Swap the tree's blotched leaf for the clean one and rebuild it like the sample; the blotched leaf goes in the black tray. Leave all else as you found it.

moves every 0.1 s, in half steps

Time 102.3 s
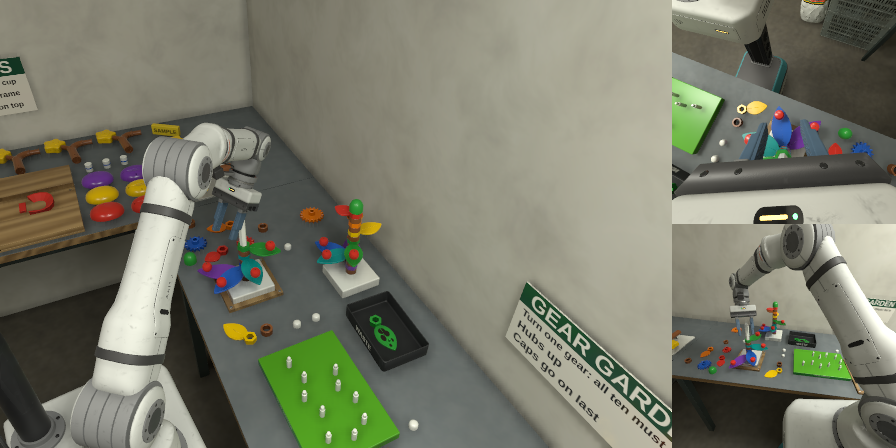C540 R436708490474586456413499550046e437623431

R438480494511390494500
R441512524507390496500
R442538549504392500500
R444562570503394501500
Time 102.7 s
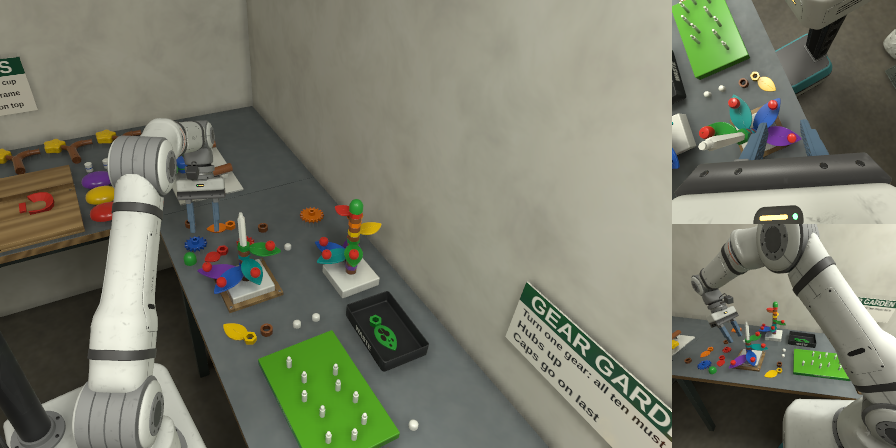C540 R424712496511589455403500476046e421624434

R449574583500394500500
R450578594499394498500
R452578602499394498500
R455576607500392496500
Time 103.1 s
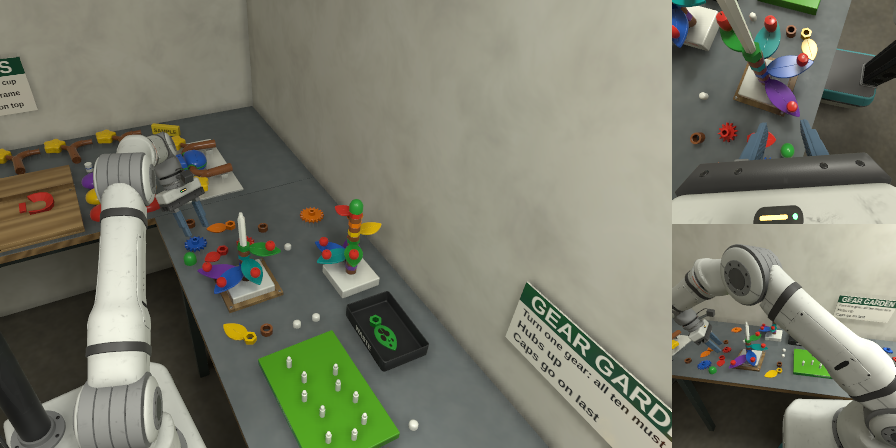C540 R414727515539588473445499417046e407638444

R457572611500390496500
R454566615501390493500
R456562618501390493500
R457560620504390491500
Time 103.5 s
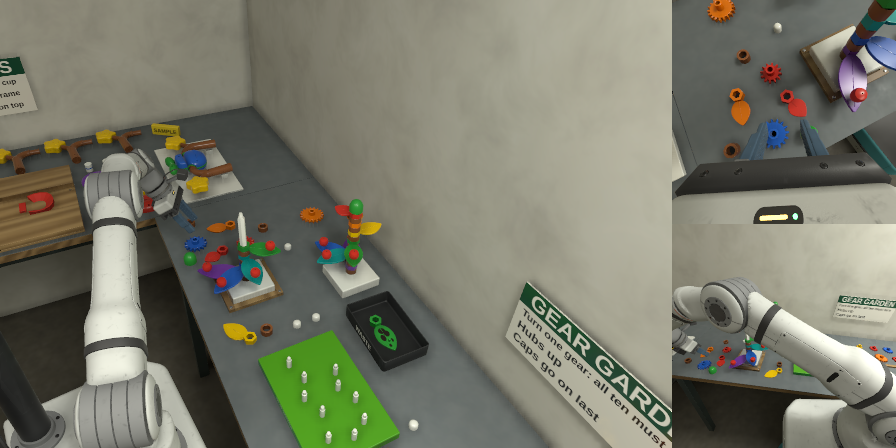C540 R406739535551586504508499400046e398652449

R458556622506390490500
R458552617507396492500
R459546607508404494500
R471534578507430496500
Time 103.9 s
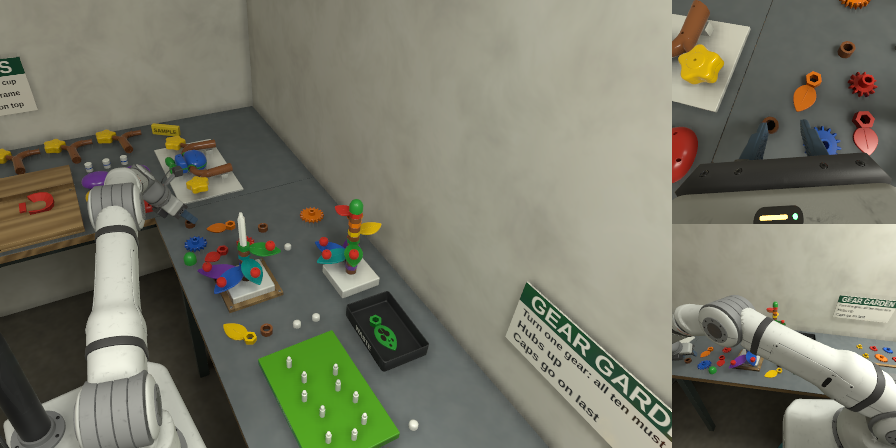C540 R396751560537582543577499436046e396661452

R483518550506456499500
R492508524504478500500
R498504513503488501500
hold
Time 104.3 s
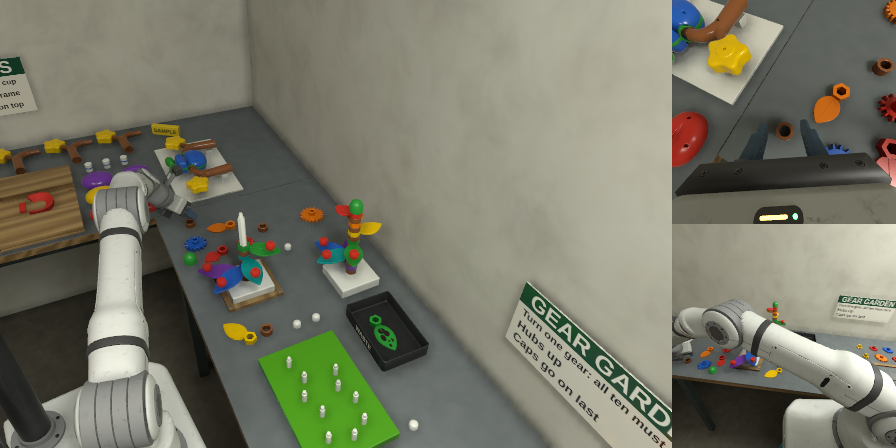C540 R395753564530581550586500449046e397664453

R501500502
hold
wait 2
R500514500
R500528500
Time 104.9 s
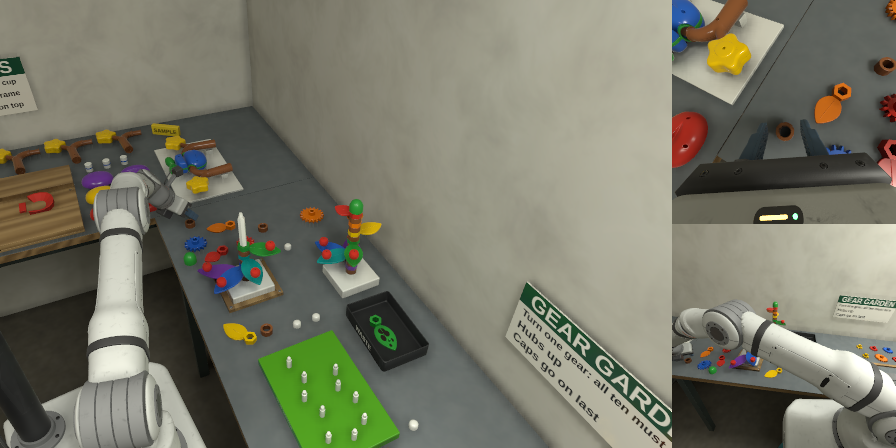C540 R395754564530581550586500449046e397665453

R500536500
R499528503
R500520500
R500512500
